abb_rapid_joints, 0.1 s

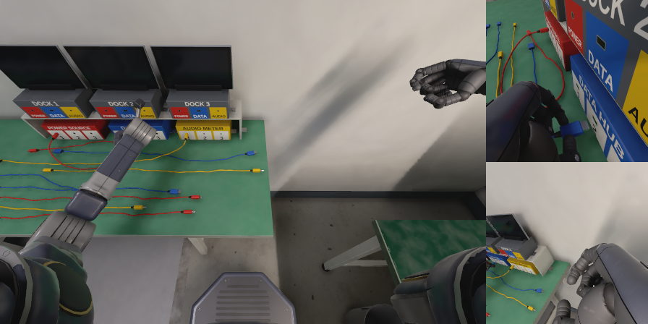R joints 78 88 -71 61 140 -87 -3, 480 -384 1143, -16 81 -56, 98 20 0, 11, tips 17 29 107, 18 66 108, 6 43 74, -10 40 66, -22 39 60. L joints 46 49 -68 70 -1 -78 119, 623 415 831, 50 3 -87, 1 -100 -3, 5, tips 18 -32 106, 18 -60 108, 6 -44 63, -10 -42 56, -22 -42 51. Torso joints 559. Base. Head 0 54. Camera 106 -1 1411, 59 0 -81, 0 -100 0
T_ROB_R: MoveAbsJ [78.2,87.8,-70.5,61.4,139.6,-86.6,-2.6], vmax, fine, tool0;
T_ROB_R: g_MoveTo 11.0;
T_ROB_R: Set_thumb [17.5,28.7,106.8];
T_ROB_R: Set_index [17.9,65.9,107.5];
T_ROB_R: Set_middle [6.0,43.3,74.3];
T_ROB_R: Set_ring [-9.8,40.2,66.2];
T_ROB_R: Set_little [-21.5,38.9,59.9];
T_ROB_L: MoveAbsJ [46.5,49.1,-68.4,69.5,-1.0,-78.0,118.8], vmax, fine, tool0;
T_ROB_L: g_MoveTo 5.0;
T_ROB_L: Set_thumb [17.9,-32.3,106.4];
T_ROB_L: Set_index [18.0,-60.1,108.4];
T_ROB_L: Set_middle [6.2,-44.4,63.3];
T_ROB_L: Set_ring [-10.0,-42.5,56.3];
T_ROB_L: Set_little [-21.7,-41.9,51.1];
Set_torso [559.3];
Set_base [0.0,0.0,0.0];
Set_head [0.1,54.0];

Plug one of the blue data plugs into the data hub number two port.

T_ROB_R: g_MoveTo 11.6;
T_ROB_R: Set_thumb [17.5,28.6,106.8];
T_ROB_R: Set_index [17.6,65.3,107.6];
T_ROB_R: Set_middle [6.0,43.3,74.6];
T_ROB_R: Set_ring [-9.6,40.3,66.4];
T_ROB_R: Set_little [-21.3,39.3,59.9];
T_ROB_L: MoveAbsJ [44.3,50.1,-67.4,66.7,-0.8,-77.9,119.8], vmax, fine, tool0;
T_ROB_L: g_MoveTo 0.0;
T_ROB_L: Set_thumb [18.1,-35.7,105.0];
T_ROB_L: Set_index [19.0,-54.5,105.9];
T_ROB_L: Set_middle [6.2,-44.3,62.7];
T_ROB_L: Set_ring [-10.1,-43.3,55.7];
T_ROB_L: Set_little [-21.1,-41.1,51.8];
Set_base [0.0,0.1,0.0];
Set_head [-0.1,53.8];
